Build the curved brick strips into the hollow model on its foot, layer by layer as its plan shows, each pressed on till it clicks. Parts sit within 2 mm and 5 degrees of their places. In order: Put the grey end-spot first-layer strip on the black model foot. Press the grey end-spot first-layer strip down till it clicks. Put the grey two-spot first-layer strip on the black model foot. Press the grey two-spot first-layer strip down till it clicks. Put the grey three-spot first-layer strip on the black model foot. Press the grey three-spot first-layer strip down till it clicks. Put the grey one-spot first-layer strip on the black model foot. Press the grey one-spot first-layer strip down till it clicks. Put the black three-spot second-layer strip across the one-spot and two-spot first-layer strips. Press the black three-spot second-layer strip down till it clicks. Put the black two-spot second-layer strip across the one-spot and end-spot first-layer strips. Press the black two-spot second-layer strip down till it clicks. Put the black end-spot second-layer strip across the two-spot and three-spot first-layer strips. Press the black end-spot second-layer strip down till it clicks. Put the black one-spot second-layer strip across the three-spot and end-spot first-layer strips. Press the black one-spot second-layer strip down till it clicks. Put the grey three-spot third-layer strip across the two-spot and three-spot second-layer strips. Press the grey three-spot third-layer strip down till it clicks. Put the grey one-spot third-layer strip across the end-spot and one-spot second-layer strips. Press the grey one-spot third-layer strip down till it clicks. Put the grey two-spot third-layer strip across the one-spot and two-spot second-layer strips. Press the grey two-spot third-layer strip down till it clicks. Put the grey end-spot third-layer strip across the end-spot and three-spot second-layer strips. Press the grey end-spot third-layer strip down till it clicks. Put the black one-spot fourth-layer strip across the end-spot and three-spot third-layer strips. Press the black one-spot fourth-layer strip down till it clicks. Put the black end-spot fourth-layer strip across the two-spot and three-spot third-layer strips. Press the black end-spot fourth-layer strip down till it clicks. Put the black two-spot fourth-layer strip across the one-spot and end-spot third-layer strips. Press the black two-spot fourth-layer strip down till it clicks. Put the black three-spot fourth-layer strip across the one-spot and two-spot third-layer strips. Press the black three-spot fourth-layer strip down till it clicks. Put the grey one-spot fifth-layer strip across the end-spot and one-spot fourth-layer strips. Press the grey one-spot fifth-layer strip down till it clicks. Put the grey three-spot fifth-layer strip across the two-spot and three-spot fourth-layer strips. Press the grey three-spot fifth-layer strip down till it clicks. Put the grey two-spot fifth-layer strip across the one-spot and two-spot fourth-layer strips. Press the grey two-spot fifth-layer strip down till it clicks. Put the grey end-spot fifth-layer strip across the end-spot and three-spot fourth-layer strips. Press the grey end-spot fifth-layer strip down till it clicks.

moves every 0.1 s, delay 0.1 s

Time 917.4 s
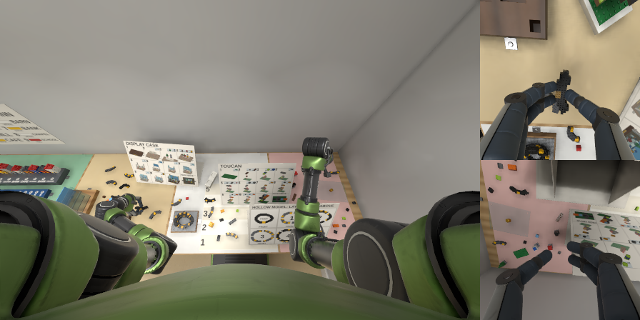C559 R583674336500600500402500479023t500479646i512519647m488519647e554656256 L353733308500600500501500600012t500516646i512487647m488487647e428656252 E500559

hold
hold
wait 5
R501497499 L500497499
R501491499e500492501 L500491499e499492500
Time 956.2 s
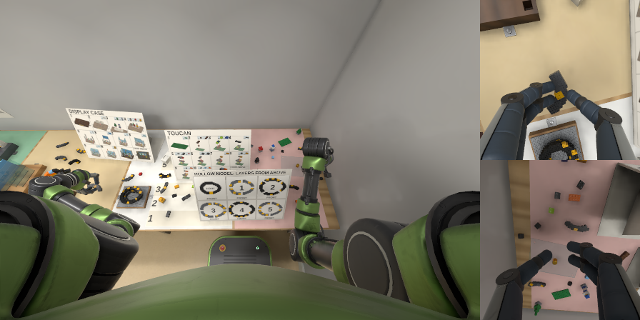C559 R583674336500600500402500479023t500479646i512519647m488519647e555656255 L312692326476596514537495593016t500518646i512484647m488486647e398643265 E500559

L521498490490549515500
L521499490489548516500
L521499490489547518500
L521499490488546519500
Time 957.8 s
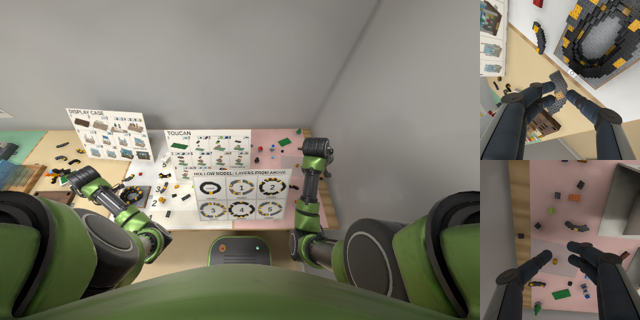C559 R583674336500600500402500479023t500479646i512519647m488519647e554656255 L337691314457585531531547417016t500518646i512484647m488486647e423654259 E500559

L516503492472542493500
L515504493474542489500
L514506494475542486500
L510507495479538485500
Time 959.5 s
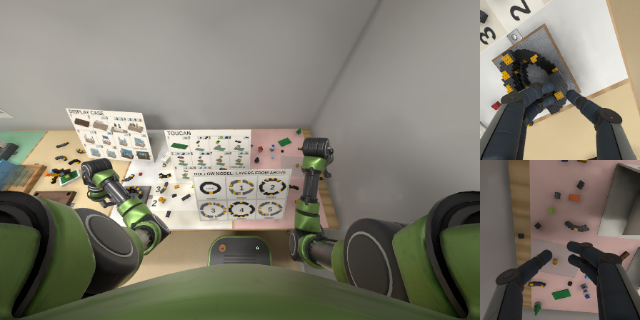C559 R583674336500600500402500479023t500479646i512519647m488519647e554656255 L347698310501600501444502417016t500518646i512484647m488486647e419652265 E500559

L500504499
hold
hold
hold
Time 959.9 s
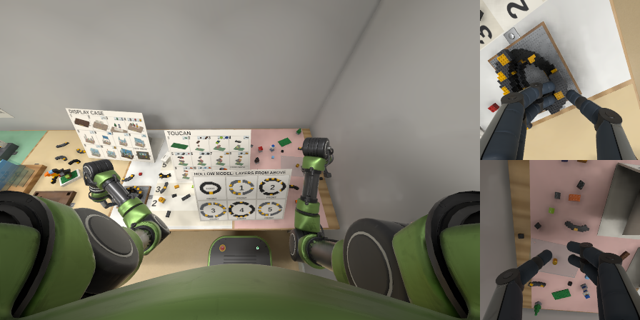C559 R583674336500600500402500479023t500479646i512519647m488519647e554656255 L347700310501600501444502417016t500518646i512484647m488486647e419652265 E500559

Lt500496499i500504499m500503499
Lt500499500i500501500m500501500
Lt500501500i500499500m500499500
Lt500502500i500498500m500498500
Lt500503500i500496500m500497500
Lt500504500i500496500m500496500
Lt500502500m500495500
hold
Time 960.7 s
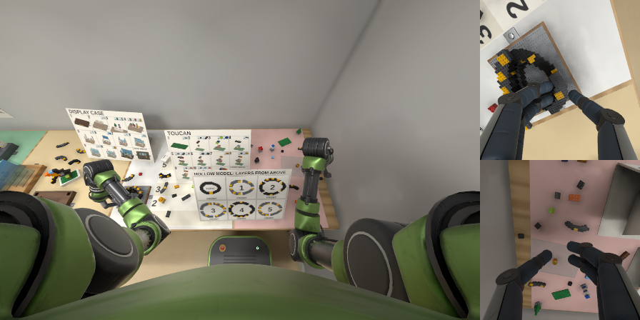C559 R583674336500600500402500479023t500479646i512519647m488519647e554656255 L347700310501600501444502417024t500522646i512480647m488482647e419652265 E500559

Lt500499500
L501497500
L501495500m500500499
L501492499
L500491499
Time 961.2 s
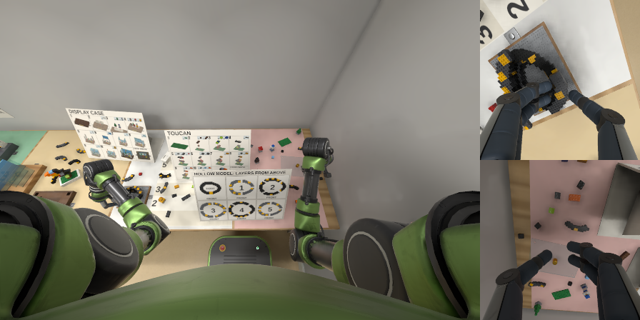C559 R583674336500600500402500479023t500479646i512519647m488519647e554656255 L347699310501600501444502417026t500522646i512479647m488479647e419652265 E500559

L499492497
L498494497
hold
hold
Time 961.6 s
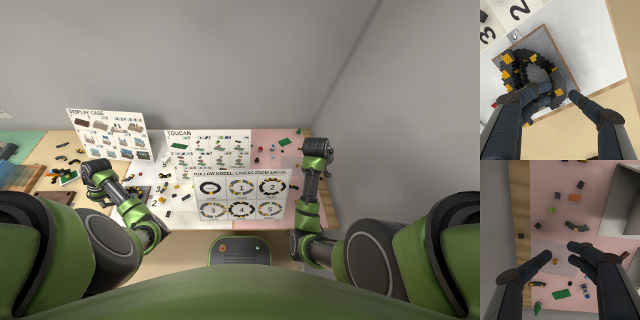C559 R583674336500600500402500479023t500479646i512519647m488519647e554656255 L346697310501600501444502417025t500522646i512479647m488479646e419652265 E500559

L500499498
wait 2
L501499499
L500499499
L498499496
L495499493
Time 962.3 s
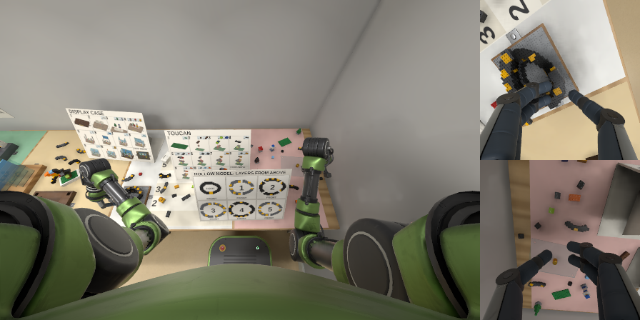C559 R583674336500600500402500479023t500479646i512519647m488519647e554656255 L346697309501600501444502417025t500522646i512479647m488479646e419652265 E500559

L494500491
L495501492
L497503495
L499506498
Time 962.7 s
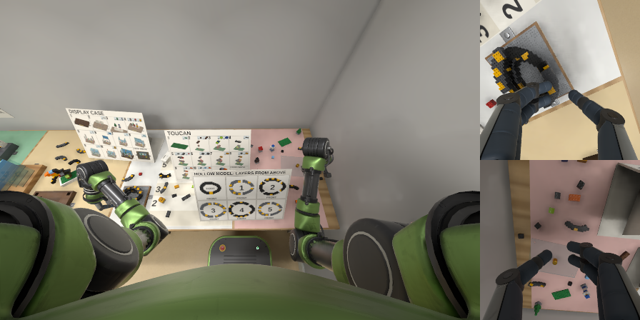C559 R583674336500600500402500479023t500479646i512519647m488519647e555656255 L344697307501600501444502417025t500522646i512479647m488479646e418652265 E500559

L500509499
L500512499
L500514499
L500516498
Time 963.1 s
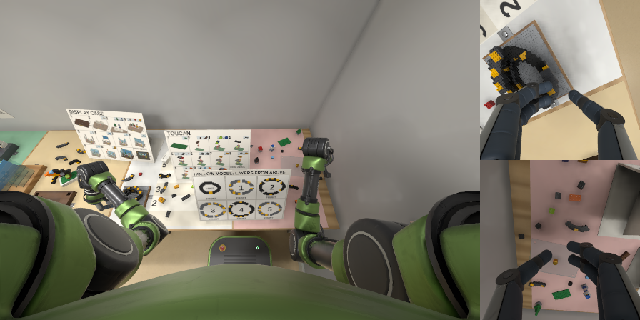C559 R583675336500600500402500479023t500479646i512519647m488519647e554656256 L343698307501600502444502417024t500522646i512480646m488480645e417652265 E500559

Lm500499502
L499514498
L499508498m500498503
L499502498i500497503m500497503
L499498498i500496504
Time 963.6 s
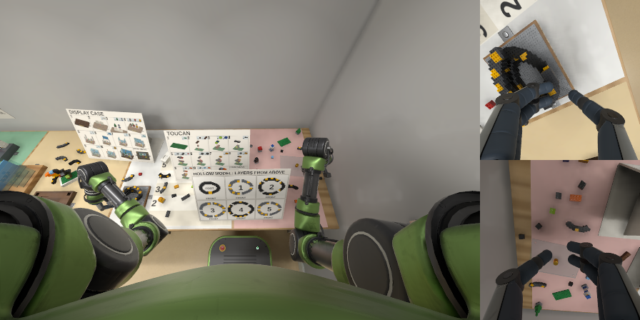C559 R582675337500600500402500479023t500479646i512519647m488519647e553656256 L343699308501600503444503418023t500522646i512482645m488481645e417652265 E500559

L501495499m500497503
L504495504m500497502
L508495508
L508496507m500501499
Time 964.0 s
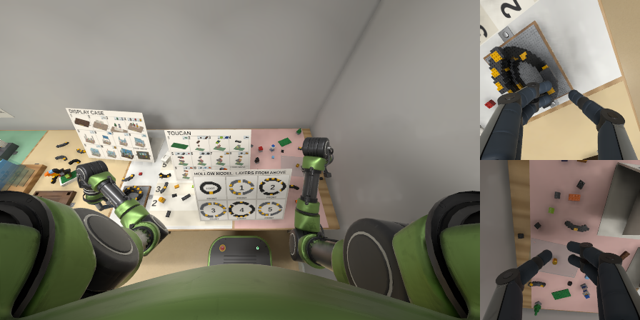C559 R583674336500600500402500479023t500479646i512519647m488519647e555656256 L344697307501600502444502417026t500522646i512479648m488478648e419652265 E500559

L506497504i500501499
R501500499 Li500502498
hold
hold
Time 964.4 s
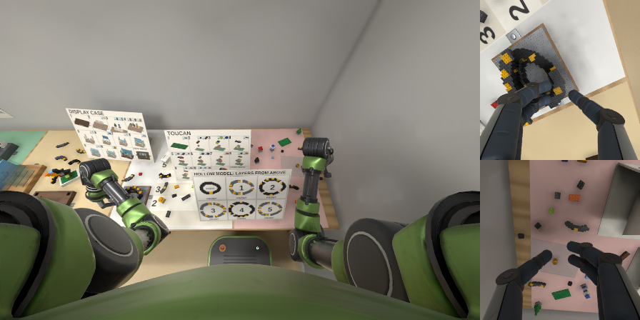C559 R583674336500600500402500479023t500479646i512519647m488519647e554656255 L346697309501600501444502417025t500522646i512479648m488479647e419652265 E500559

hold
hold
R501501502503506499500t500499500i500502500m500502500 L507491502500503500500
R502501505507513498500 L515483505500507500500
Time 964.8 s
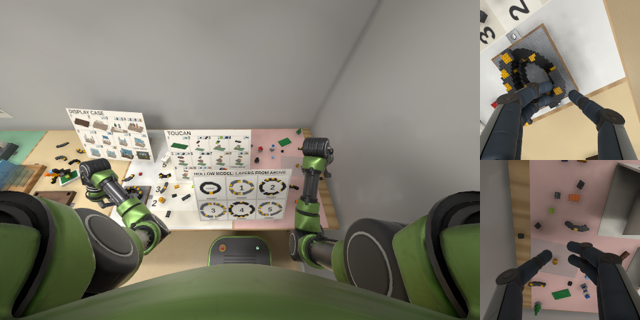C559 R583674336500600500402500479023t500479646i512519647m488519647e555656255 L346697309501600501444502417025t500522646i512480647m488479647e419652265 E500559

R503502509513523498500 L530476511500515500500
R503503512517530498500 L543473517500522500500
R504505515521536500500 L555473522500528500500
R504505517523540502500 L562472525500531500500
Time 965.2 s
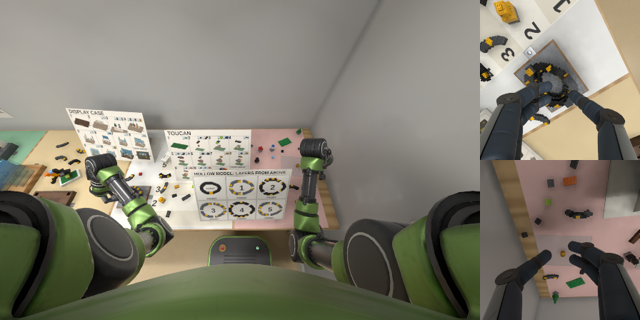C559 R584675340504599514400503505025t500478646i512521647m488521647e554656255 L356689313501600501430501428025t500522646i512480647m488479647e423653264 E500559

R505506518525541505500 L566473526500533500500
R504505519526541507500 L567473527500534500500
R504505519527540510500 L567473527500535500500
R504505519528539512500 L567473527500535500500
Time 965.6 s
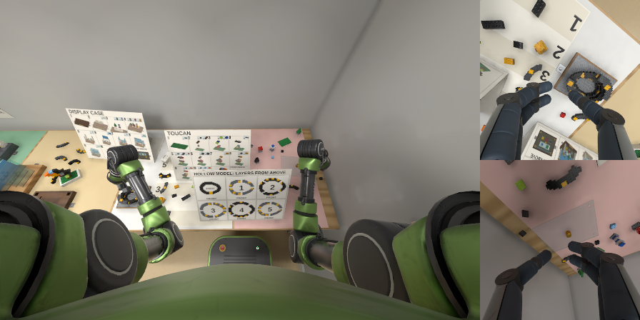C559 R585677347511592538413491548025t500478646i512521647m488521647e554656255 L377681322500600500409500459025t500522646i512480647m488479647e432655260 E500559

R505505519528538515500 L567473527500534500500
R505506519527538518500 L566474527500533499500
R504506520525537522500 L560476524500530499500
R504506520522536525500 L551480521500526499500
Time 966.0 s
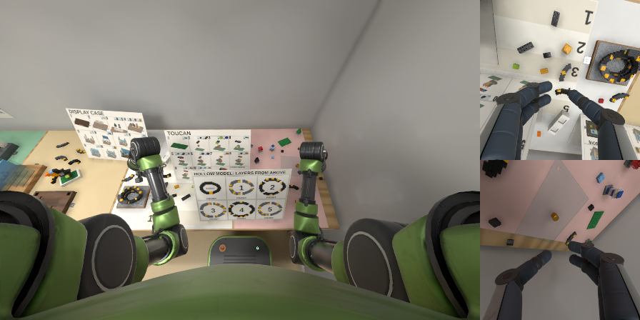C559 R586679354518579559444459572025t500478646i512521647m488521647e554657254 L398672331499600500400499496025t500522646i512480647m488479647e437656258 E500559

R505505522519536528500 L539484516500521499500
R505505522516536530500 L528489511500515499500
R505504523513535532500 L517493506500509499500
R505505523511535533500
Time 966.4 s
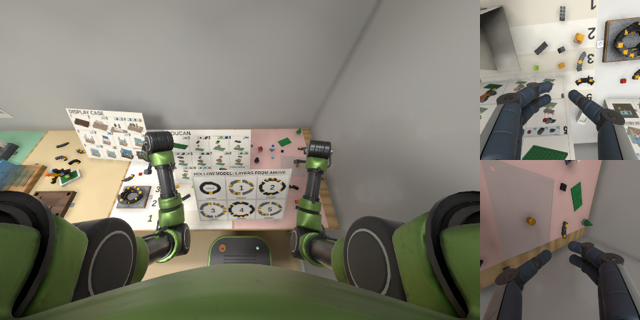C559 R588681362521571567493433574025t500478646i512521647m488521647e555656257 L411667337500600499402500519025t500522646i512480647m488479647e439656260 E500559

R505504523507535534500
R505504523504535534500
R505504523500535534500
R506504523498536533500
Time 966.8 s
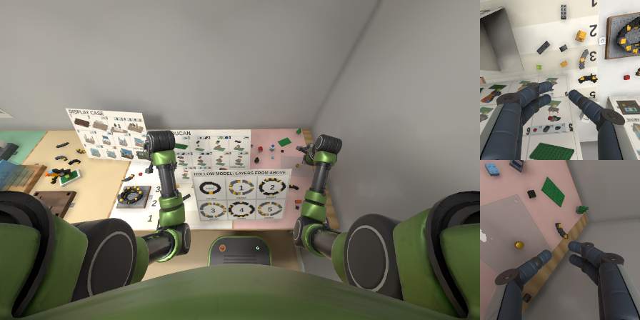C559 R589683369520574565546435560025t500478646i512521647m488521647e559654264 L412666337500600499402500521025t500522646i512480647m488479647e440656261 E500559

R506505523496537532500
R506505522495538531500
R507506522494539530500
R507506522493540528500
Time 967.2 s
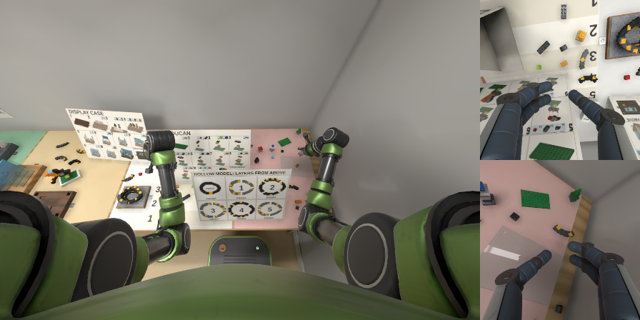C559 R591685377517583553586461534025t500478646i512521647m488521647e565651274 L412666337500600499402500521025t500522646i512480647m488479647e440656260 E500559

R508507521493541526500
R508508521493543524500
R509509520492544522500
R509509520492544521500
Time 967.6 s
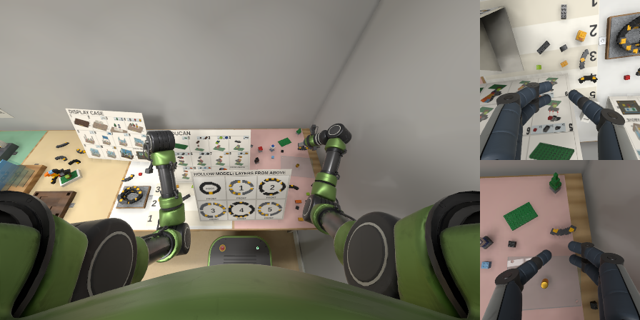C559 R594688384513591539599490491025t500478646i512521647m488521647e569647282 L412666337500600499402500521025t500522646i512480647m488479647e440656260 E500559

R509510519492544519500
R509511519491545517500
R509513517490546515500
R509514517490547513500
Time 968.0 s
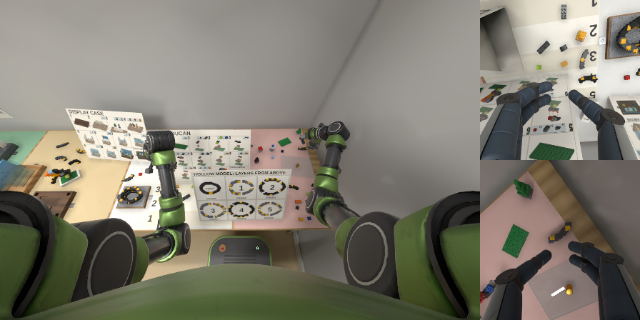C559 R597692390508597523582507443025t500478646i512521647m488521647e572644288 L412666337500600499402500521025t500522646i512480647m488479647e439656260 E500559

R508516515490547511500
R507517513490546509500
R505516510490542506500
R503515506491536504500
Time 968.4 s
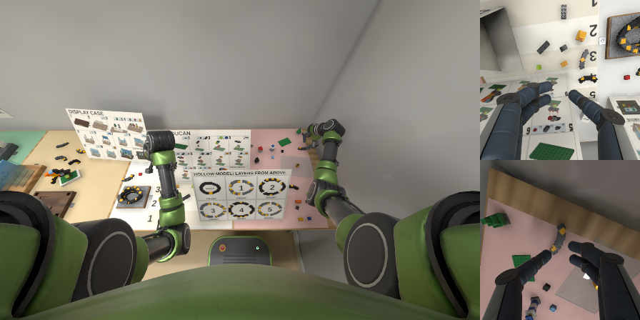C559 R600697395503600507541506409025t500478646i512521647m488521647e573640294 L412666337500600499402500521025t500522646i512480647m488479647e440656260 E500559

R501512503493528503500
R501508501495520501500
R500505500497512501500
L500499499
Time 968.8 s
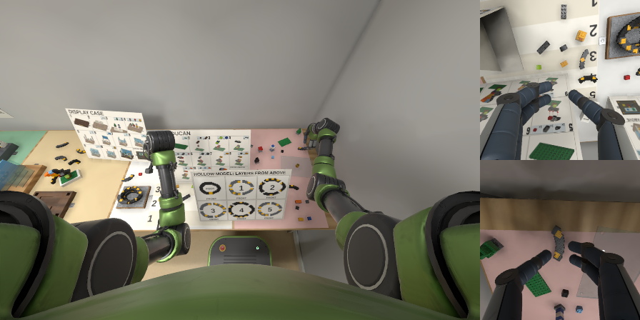C559 R600702396500600498511498401025t500478646i512521647m488521647e573636298 L412666337500600499402500521025t500522646i512480647m488479647e440656260 E500559

hold
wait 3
L499500499
R499498499 L498500500
hold
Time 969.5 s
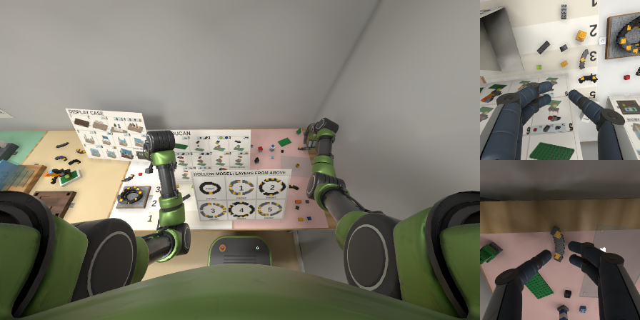C559 R600702397500600498508498400025t500478646i512521647m488521647e572636299 L412666337500600499402500521025t500522646i512480647m488479647e440656260 E500559

hold
L499500499
R499499499
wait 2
R499506499
R498513498501499499500
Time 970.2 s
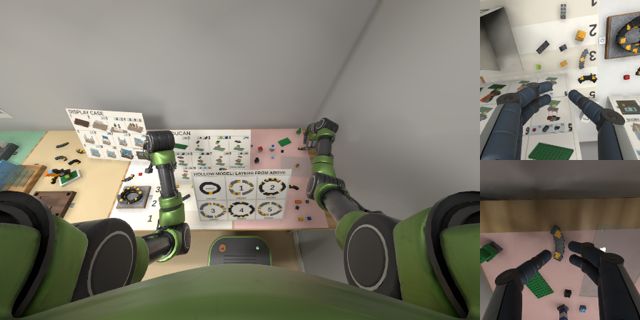C559 R600702397500600498508498400025t500478646i512521647m488521647e572636299 L412667337500600499402500521025t500522646i512480647m488479647e439655260 E500559

R498519498
R499519498
R499516499
R500511499
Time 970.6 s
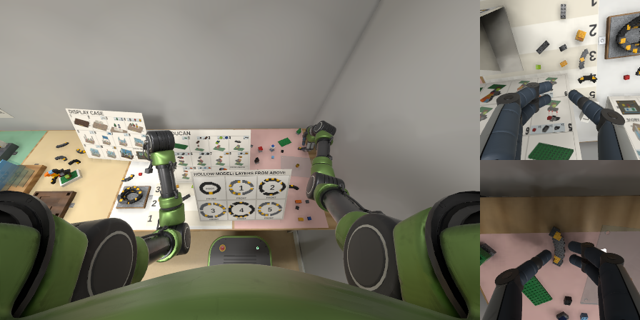C559 R599707396501600498509498400025t500478646i512521647m488521647e572636299 L412667337500600499402500521025t500522646i512480647m488479647e439655260 E500559

R500506499
hold
hold
hold
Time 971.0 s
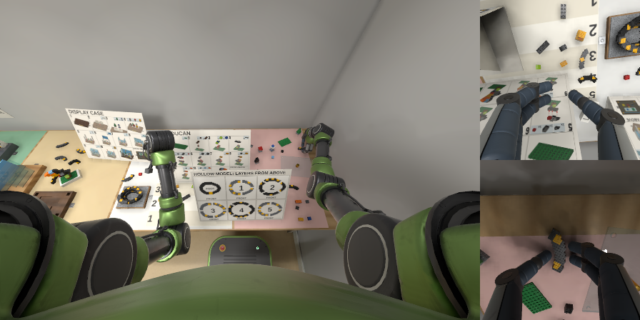C559 R600710396501600498509498400025t500478646i512521647m488521647e572635300 L412667337500600499402500521025t500522646i512480647m488479647e439655260 E500559

Rt500506500i500495500m500495500
hold
Rt500506500i500495500m500494500
Rt500506500i500494500m500494500
Rt500506500i500494500m500494500
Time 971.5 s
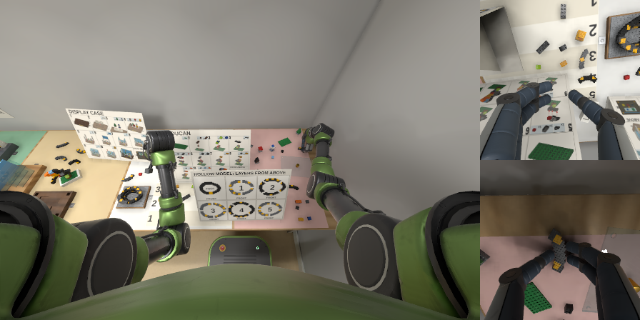C559 R600710396501600498509498400016t500483646i512517647m488517647e572636300 L412667337500600499402500521025t500522646i512480647m488479647e439655260 E500559

Rt500501500i500499500m500494500
Rt500504498i500497498m500498499
Rt500507497i500495498m500497498
R499501499i500495498
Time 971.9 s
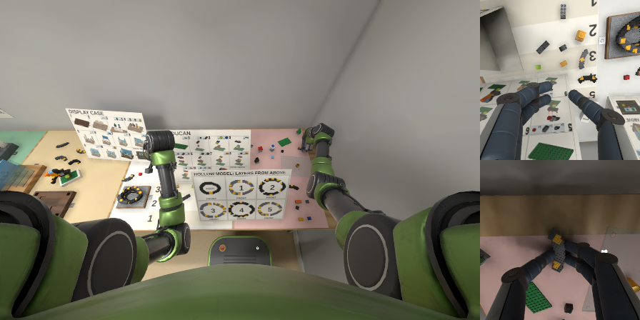C559 R600710396501600499509498400013t500484647i512516647m488513648e572636300 L412667337500600499402500521025t500522646i512480647m488479647e440656260 E500559

R499503499
Rt500506498
hold
R499503498
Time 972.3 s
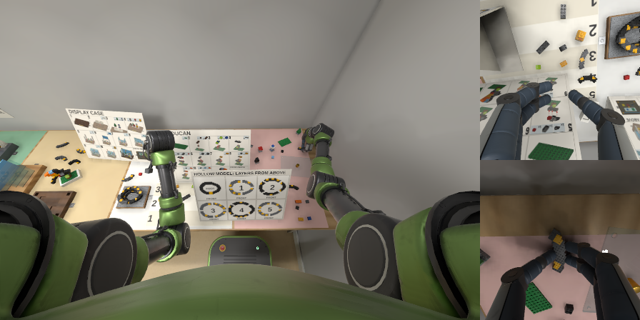C559 R600710397501600499509499400012t500485646i512516647m488514647e573635300 L412667337500600500402500521025t500522646i512480647m488479647e440656261 E500559

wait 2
R500491495498500501500
R500478492497499501500
R500460484497497503500
R498448473497493505500
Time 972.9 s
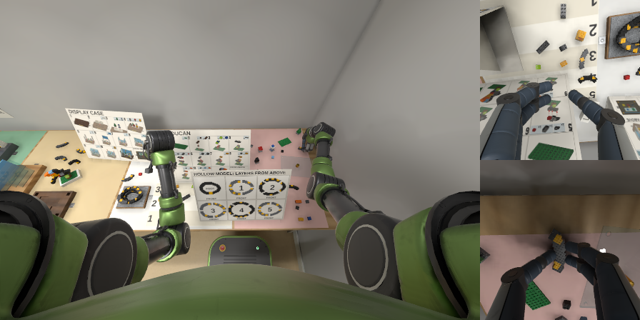C559 R599707395500600497509497400013t500485646i512516647m488514647e572636299 L412667337500600499402500521025t500522646i512480647m488479647e439655260 E500559

R491445458499489508500
R483447446500486510500
R475454437502484511500
R470458432502483511500
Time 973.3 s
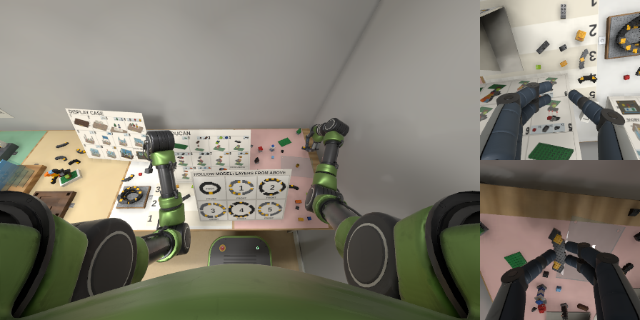C559 R596690382492600496521498402013t500485646i512516647m488514647e571643290 L412667337500600499402500521025t500522646i512480647m488479647e439656260 E500559

R468462431503483511500
R467462431503483511500
R467463430503484511500
R466463430503484510500
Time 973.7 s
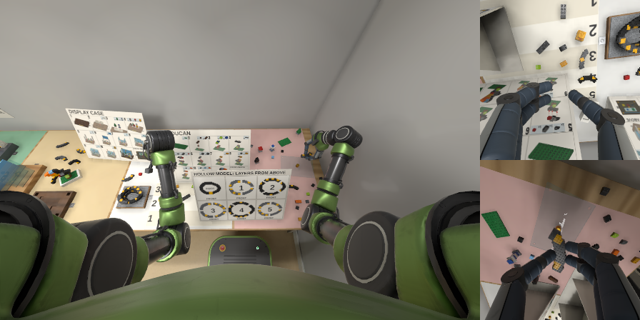C559 R586677361481598498538505408013t500485646i512516647m488514647e567651274 L412667337500600499402500521025t500522646i512480647m488479647e439655261 E500559

R466463430504485509500
R466463431505485509500
R466463430505485508500
R466464430505485508500
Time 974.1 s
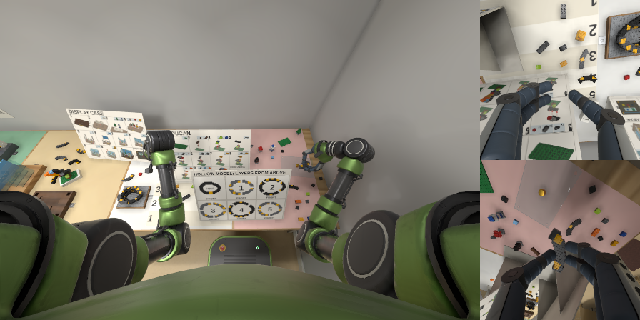C559 R575665338472596500552515416013t500485646i512516647m488514647e562655260 L412667337500600499402500521025t500522646i512480647m488479647e439655261 E500559

R464466431505485506500
R461473432504486504500
R453490439501488499500
R445510446498490495500
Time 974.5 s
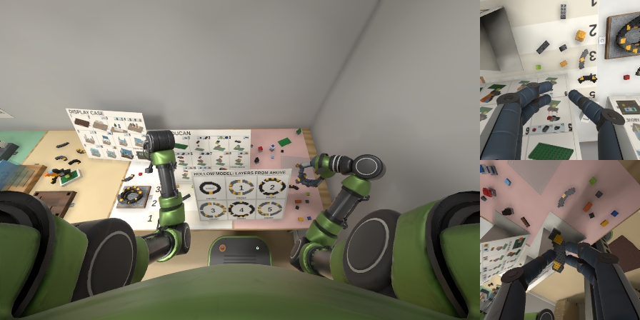C559 R563655316467594501564523426012t500485646i512516647m488514647e555657247 L412667337500600499402500521025t500522646i512480647m488479647e439655261 E500559

R439529456497493491500
R438541464499494488500
R442545469501495487500
R447543472503496486500
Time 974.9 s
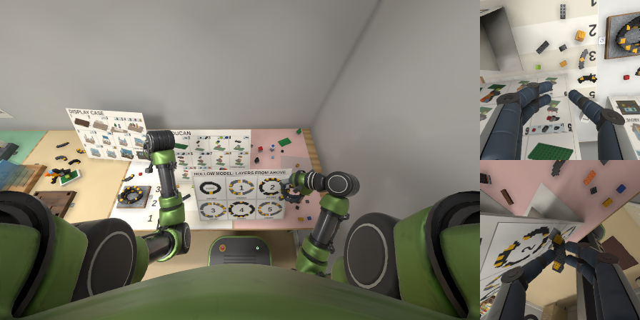C559 R543664303478597496572514432012t500485646i512516647m488514647e545655225 L412667338500600499402500521025t500522646i512480647m488479647e440655261 E500559

R454538474511497491500
R462529476524498500500
R471519477534498508500
R479509478536499513500
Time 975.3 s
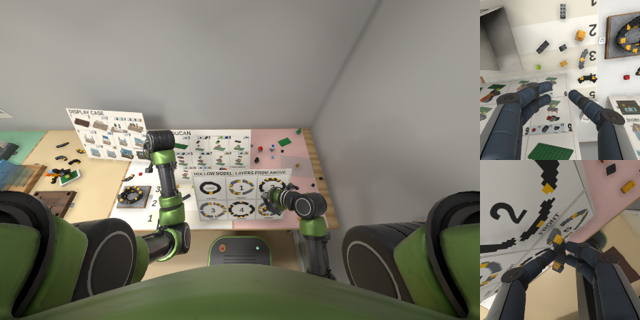C559 R528676295486599509576517437012t500485646i512516647m488514647e555645199 L412667338500600499402500521025t500522646i512480647m488479647e440655261 E500559

R485502481531501514500
R491498486524502512500
R496498491516503509500
R499498496509502505500
